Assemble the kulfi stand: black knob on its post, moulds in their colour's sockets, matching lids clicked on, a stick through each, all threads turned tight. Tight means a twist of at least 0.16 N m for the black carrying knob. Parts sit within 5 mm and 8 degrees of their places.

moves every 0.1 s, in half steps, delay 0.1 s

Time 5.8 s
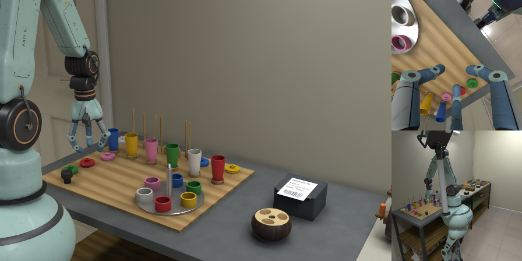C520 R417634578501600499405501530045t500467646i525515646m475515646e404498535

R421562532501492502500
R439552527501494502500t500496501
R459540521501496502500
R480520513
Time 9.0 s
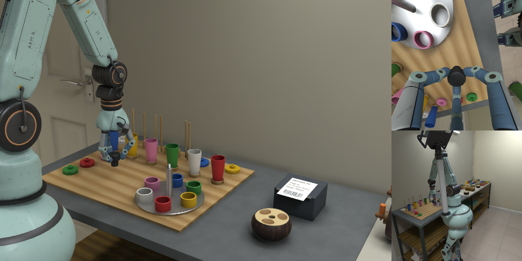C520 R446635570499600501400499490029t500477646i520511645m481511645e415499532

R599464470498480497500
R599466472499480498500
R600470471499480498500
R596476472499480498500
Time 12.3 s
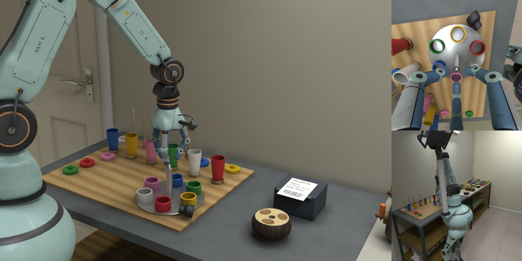C520 R482632559500600500406500465031t500476646i521512646m480511646e430504530

Rt500503501i498499501
Rt500502502i499500502
Rt500503499i495497498m505497498
Rt500510496i487493494m513492494
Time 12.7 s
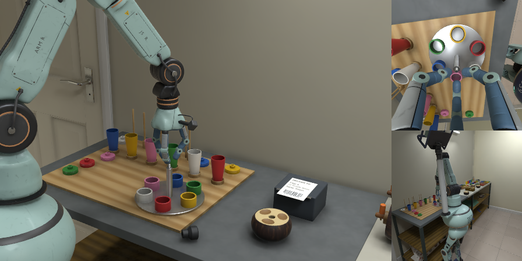C520 R482632559500600500406500465023t500481647i517510646m484509647e430504530

Rt500501500i500500501m500500501
Rt500497501i504502502
Rt500495502m493504503
hold
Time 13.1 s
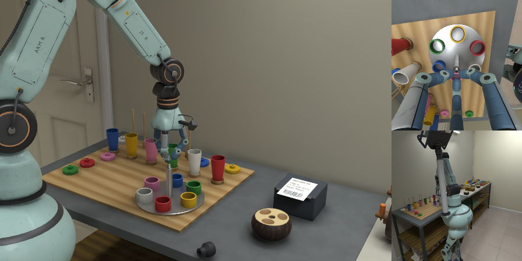C520 R482632559500600500406500465017t500483646i514508646m487508646e430504530

hold
hold
hold
R500500500500546500500
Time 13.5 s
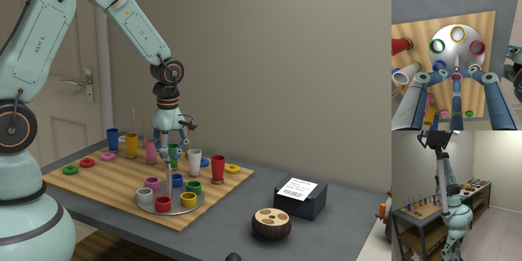C520 R482632559500600500406500465020t500482646i516509646m484509647e430504530

R500500500500592500500
R500500500501608502500
R500500500501608502500
R500500500501608502500
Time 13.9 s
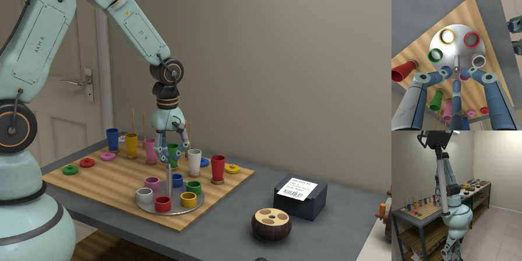C520 R482632559500600501404500529020t500482646i516509646m484509647e430504530

R500500500501610502500
R500500500499610503500
R500500500499608503500
R501500502500608500500
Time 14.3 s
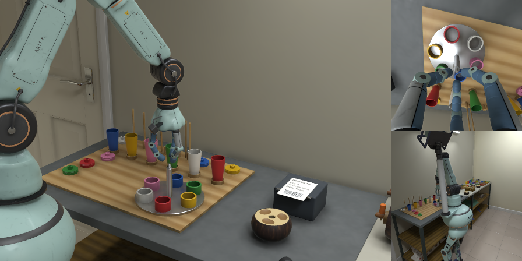C520 R482632559500600500447500585020t500482646i516509646m484509647e430504530

R500500500500610500500
R500500500501610502500
R500500500501610502500
R500500500500610500500
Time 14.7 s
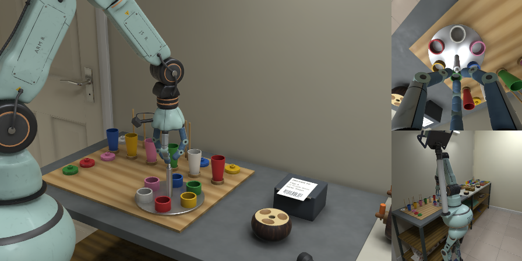C520 R482632560500600500536500593020t500482646i516509646m484509647e430504530

R500500500500610500500
R500500500501610502500
R500500500501608502500
R500500500501610502500
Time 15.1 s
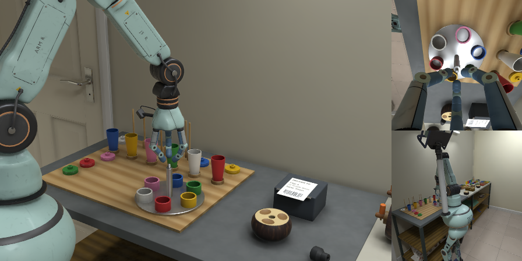C520 R482632560500600500593500536020t500482646i516509646m484509647e430504530

R500500500500610500500
R500500500500608500500
R500500500501608502500
R500500500501608502500
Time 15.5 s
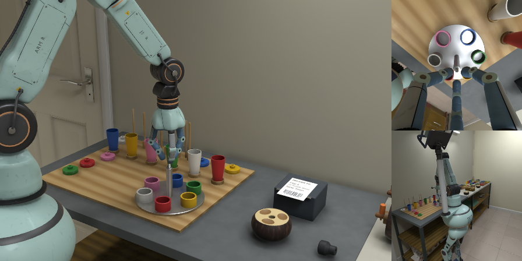C520 R482632560500600500590500456020t500482646i516509646m484509647e431504530

R500500500500608500500
R500500500500610500500
R500500500500610500500
R500500500500610500500
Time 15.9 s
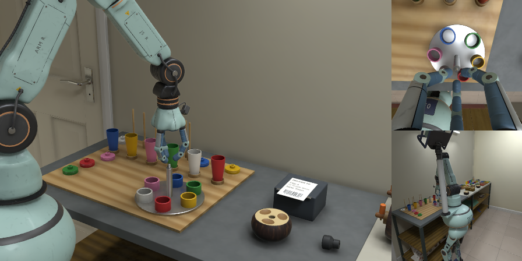C520 R482632559500600500528500404020t500482646i516509646m484509647e430504530

R500500500500610500500
R500500500501608502500
R500500500501602502500t500494500i505503500m495503500
R500500500500568500500t500488500i510506500m490506500
